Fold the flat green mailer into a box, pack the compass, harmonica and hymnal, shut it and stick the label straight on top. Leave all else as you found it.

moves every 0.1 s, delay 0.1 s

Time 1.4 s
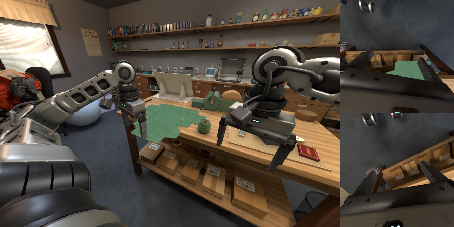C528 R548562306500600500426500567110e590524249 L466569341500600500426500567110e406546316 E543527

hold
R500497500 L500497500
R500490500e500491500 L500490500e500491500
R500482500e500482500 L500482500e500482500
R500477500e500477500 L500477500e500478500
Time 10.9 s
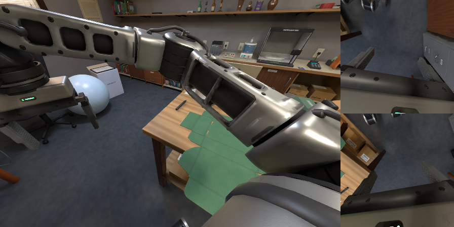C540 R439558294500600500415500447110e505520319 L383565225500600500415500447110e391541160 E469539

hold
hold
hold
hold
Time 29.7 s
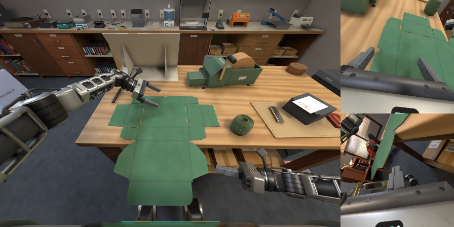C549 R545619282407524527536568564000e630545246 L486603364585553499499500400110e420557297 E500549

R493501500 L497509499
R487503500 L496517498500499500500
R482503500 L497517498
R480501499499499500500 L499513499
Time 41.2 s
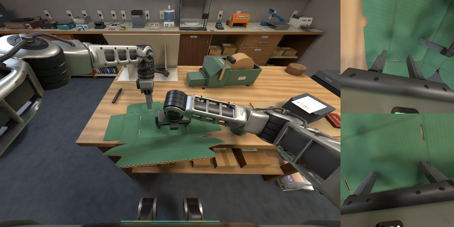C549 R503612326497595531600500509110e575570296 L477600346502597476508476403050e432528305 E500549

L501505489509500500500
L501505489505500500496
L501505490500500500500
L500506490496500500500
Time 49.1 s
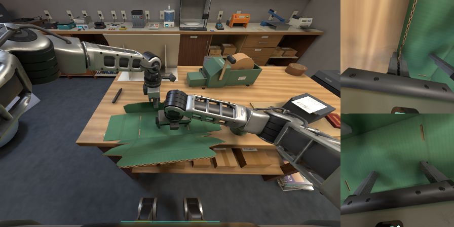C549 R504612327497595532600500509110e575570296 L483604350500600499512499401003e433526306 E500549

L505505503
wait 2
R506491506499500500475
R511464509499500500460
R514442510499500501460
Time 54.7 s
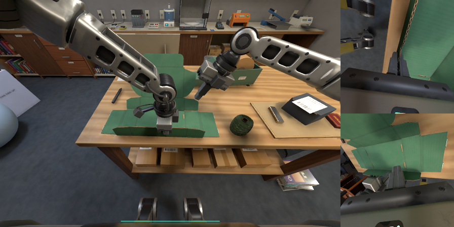C549 R526581336455589500589545499000e605540290 L497604312500600500501500600003e445501299 E500549

R467539506500500513500e490525502
R469540506500500513500
R474541505501500511500
R484541503501500506500
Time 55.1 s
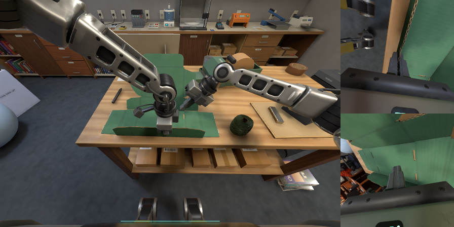C549 R512598339439579500579561499000e600552291 L497604312500600500501500600003e446501299 E500549

R494538501
R500530500500500501500
R501521501
R501514501
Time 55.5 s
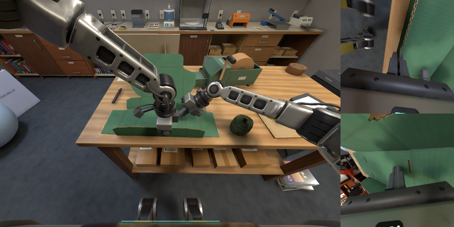C549 R509611339435576501576565499000e597561290 L497604313500600501501499600003e445501299 E500549

hold
hold
L499504500499503500540
L499504499499509500540
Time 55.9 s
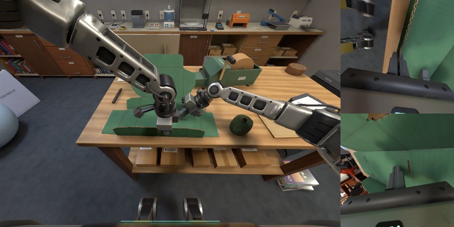C549 R509612339434575501575566500000e597562289 L497604313500600501501499600003e446501300 E500549

L499503497499513500540
L499496498500515500540
L497479500500523500540
L493462503500532500506
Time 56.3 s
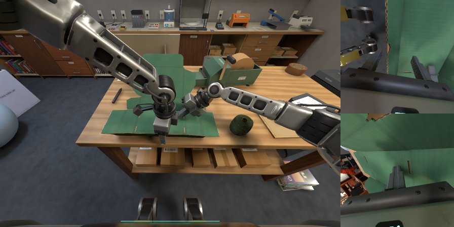C549 R509611339434575501575566499000e597562289 L496603311500600501523499597083e444501300 E500549

L483459510500533498500
L474466517500529497482
L467477525501522495500
L462486530501517494483
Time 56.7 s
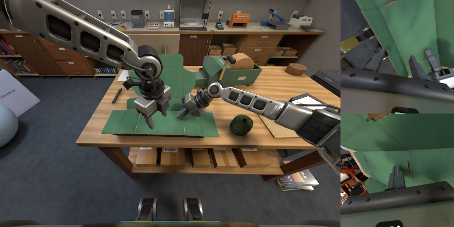C549 R509611339434575501575566499000e597562289 L488587316504600501564496577063e429497295 E500549

L460491532501514494500
L461491532501514494483
L461491532501514494500
L462493533502515493488
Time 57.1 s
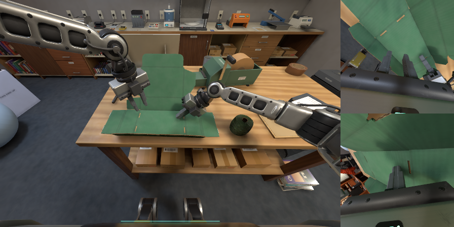C549 R509611339434575501575566499000e597562289 L471582329514599501578488561029e409503290 E500549

L465498536503516493500
L470503541503517493493
L475510544504518493500
L479515546505519492491
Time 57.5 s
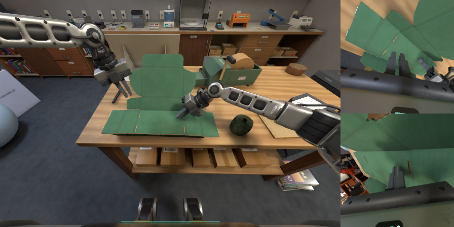C549 R509611339434575501575566499000e597562289 L455582347527596500590475536009e401515289 E500549

L482517546506519492500
L483520544506518493500
L484530534505513495500
L486537523503508497500
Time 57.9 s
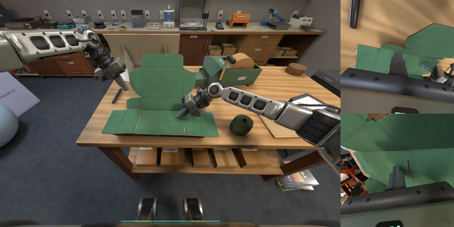C549 R509611339434575501575566499000e597562289 L447589363536593500592464513000e406524295 E500549

L492526512502504499500
L498510505
hold
hold
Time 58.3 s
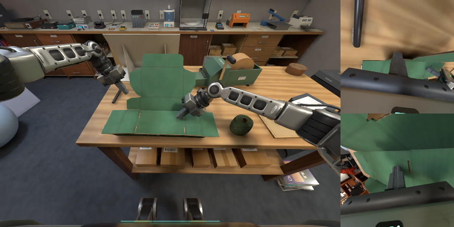C549 R509611339434575501575566500000e597562289 L444597367538592500592462507000e411532298 E500549

hold
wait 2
L501501502
hold
hold
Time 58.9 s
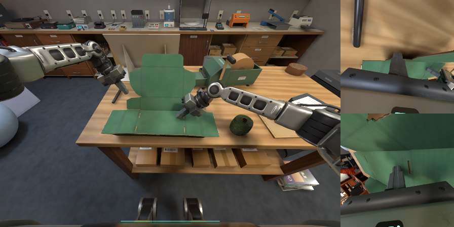C549 R509611339434575501575566499000e597562289 L444597367538593500592462507000e411532298 E500549

hold
L503514501
L506526498499500500500
L506522489498497501500
Re498502500 L506510479497494503500e482489490
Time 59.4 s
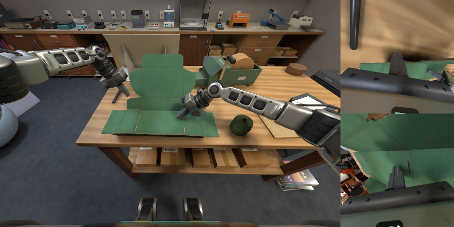C549 R509611339434575501575566499000e597562289 L446602367538593500592462507000e412535299 E500549

L509499472495491504500e481479488
L514496468493491504500
L520495471495493503500
L525495476499496502500
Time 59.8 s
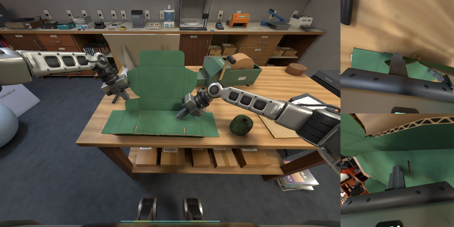C549 R509612339434575501575566499000e597562289 L450603355533594498593468521000e405528294 E500549

L530497483504498502500
L533501490508500502500
L535505500509500502500
L534510508509500503500
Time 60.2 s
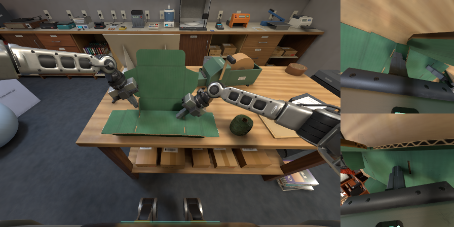C549 R509612339434575501575566500000e597562289 L464602347529596506593470522000e406522294 E500549

R500513500 L529514515508500504500
L520516518506500504500
L510511513503500502500
L500503503500500500500
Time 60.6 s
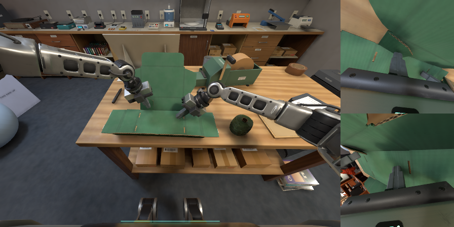C549 R509612339434575501575566500000e597562289 L475607353523596517594473520000e416523299 E500549

L484492491495500497500
L468482482491500495500
L456480483489500497500
L453481487490500501500
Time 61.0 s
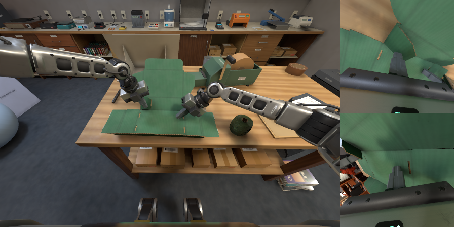C549 R509612339434575501575566500000e597562289 L468603349527596510593471522000e408522295 E500549

L458483480495500503500
L466484467501501504500
L472487458504500503500
L477491455504500503500e465501458
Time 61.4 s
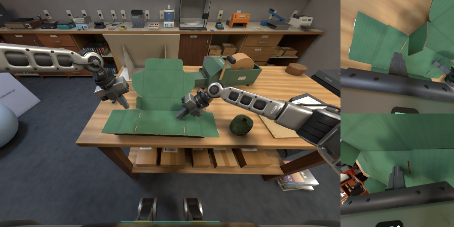C549 R509612339434575501575566500000e597562289 L449594336524597505594476523000e390517279 E500549

L485497452502500502500e469510459
L492503450501500501500e473515460
L495508449501500501500
L498513452
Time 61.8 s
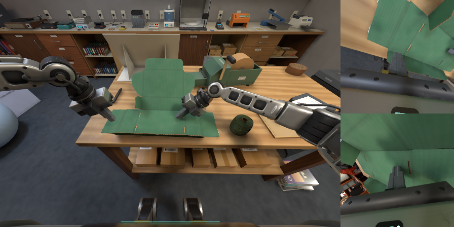C549 R509611339434575501575566500000e597562289 L444593317522597509595477522000e380521265 E500549

L501527467500500500500e492520483
L504540486e499519502
L507536505498500500500e506512519
L509521519498500500500e510505526
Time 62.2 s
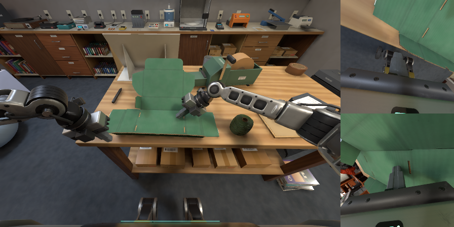C549 R509611339434575501575566500000e597562289 L444604302521597510595477522000e376529257 E500549

L508504530e512498526
L508493535
L515489535501500499500
L523490531503500499500
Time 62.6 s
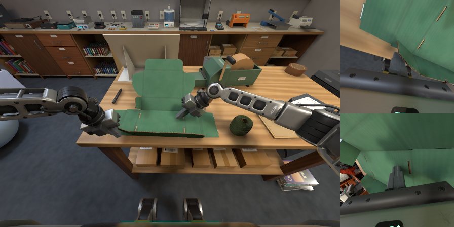C549 R509612339434575501575566499000e597562289 L448608313521597509595478522000e381530269 E500549

L531493524505500498500
L536497515506500497500
L538501504506501497500e517499520
L537504493506501497500e516501517
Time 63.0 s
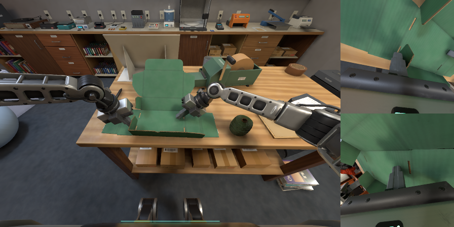C549 R509612339434575501575566499000e597562289 L462605323524596516594473520000e391529282 E500549

L530507484505500498500e511503512
L521510479504500498500
L511508486
L501503498
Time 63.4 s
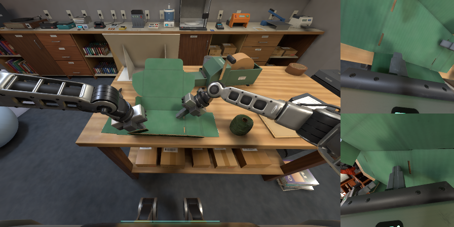C549 R509611339434575501575566499000e597562289 L473606317527594522594469518000e394529285 E500549

L486496514497500501500
L471490526494500502500
L459489522493500503500
L452490513493501505540
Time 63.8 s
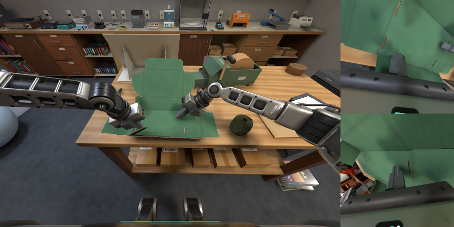C549 R509611339434575501575566499000e597562289 L466604322525595518594472519000e390527281 E500549

L451490514494507507540
L454491519493513508540e497493495
L459497523493515510540e505492505
L465506523494515510540
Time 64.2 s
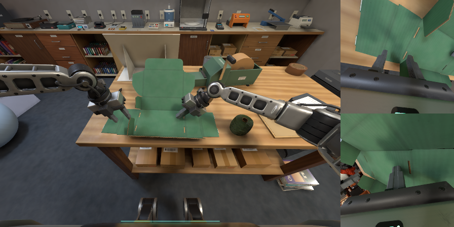C549 R509611340434575501575566500000e597562289 L447600327518598507598481512050e387526277 E500549

L478520518496509509532
L491531512499503507500
L498523506500501505500
hold
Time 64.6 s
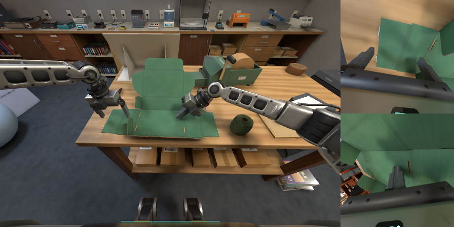C549 R509611339434575501575566499000e597562289 L437607334506600500600494498110e392527283 E500549

hold
hold
hold
hold
L501509503500500498500
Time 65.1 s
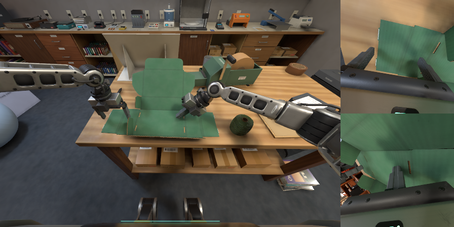C549 R509611339434575501575566500000e597562289 L437608335504600500600496498110e392527283 E500549

L503515505500501497500
L508512504
L513505501
L513504500
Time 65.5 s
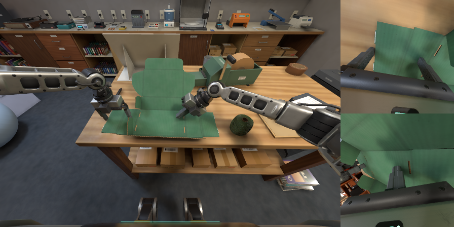C549 R509611340434575501575566500000e597562289 L438612336506600500600494498110e394529285 E500549

L513502500
L512500500500501495500
R499513499 L511497500500501493500
L511492501500501488500
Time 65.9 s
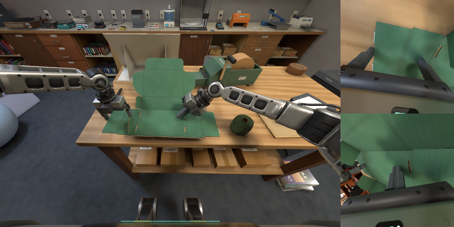C549 R510611340435576501576565500000e597562289 L439612336504600500600496498110e394529285 E500549

L511488501499501483500
L510484501499501479500
L510481501499500476500
L512480501500500478500
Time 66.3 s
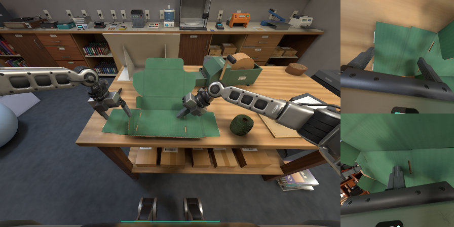C549 R510611340435576501576565500000e598562289 L439608336522598499598478498110e389531280 E500549

L515481501500501483500
L520483500500501489500
L524486500
L528490500499501496500
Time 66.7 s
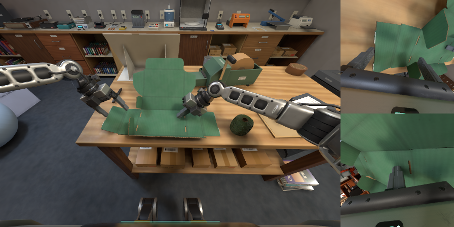C549 R510611340435576502576565500000e598561289 L440599336540592500592460498110e386531275 E500549

L531493499499502496500e507496509
L531494499500502496500e508495510
L528493499500501496500
L526491500500501498500
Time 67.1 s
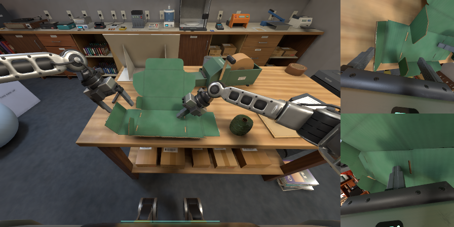C549 R510612340435576502576565500000e597562290 L448592336538593499593462498110e388527279 E500549

L526486500500501500500
R498513498 L524483500500500501500
R497513498 L522486500500500502500
L519492500500500503500
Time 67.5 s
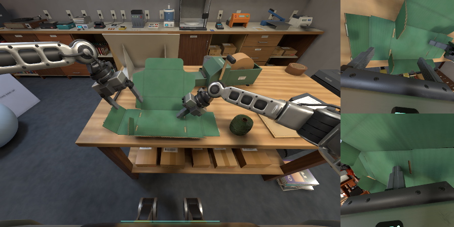C549 R510611340435576502576565500000e597562289 L459586335536593499593464498110e392524283 E500549

L513497501500500504500
R498513498 L490509502500501501500
L466520503500500498500
R498513498499500498500 L452526503500500500500
